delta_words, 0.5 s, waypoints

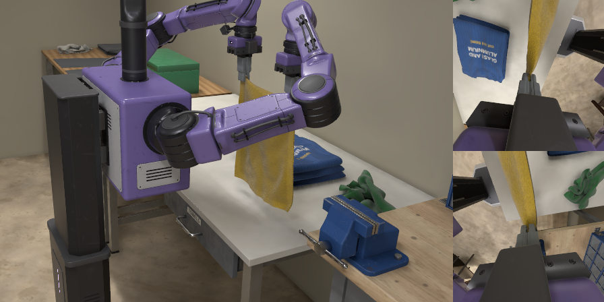R 192 368 1325, 0 100 0, 87 0 49, 4. L 70 364 1533, 3 100 -1, -85 2 -52, 4. Base. Camera 1546, 2 37 93, 100 -5 0

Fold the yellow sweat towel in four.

R left 5 up 20 near 2 cw 1 open 2 L left 2 up 20 away 8 tipaway 1 cw 3 tipleft 1 close 4 B500500500
